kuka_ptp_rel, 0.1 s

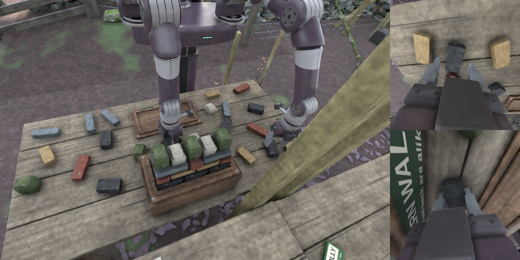R joints -10 70 13 93 3 4 66, 419 -122 823, 0 0 -100, -85 -52 0, 45. L joints 14 74 9 66 0 31 -23, 527 308 863, -1 0 -100, -15 -99 0, 68. Torso joints 853. Base. Camera 878 -183 1513, -58 20 -79, 23 97 8

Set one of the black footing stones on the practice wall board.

R: PTP_REL {A1 0.14, A2 -1.70, A3 0.22, A4 1.65, A5 -0.13, A6 -0.10, A7 0.74}
R: GRIP(36.0)
L: PTP_REL {A1 0.01, A2 -0.06, A3 0.03, A4 0.07, A5 0.01, A6 -0.06, A7 -0.02}
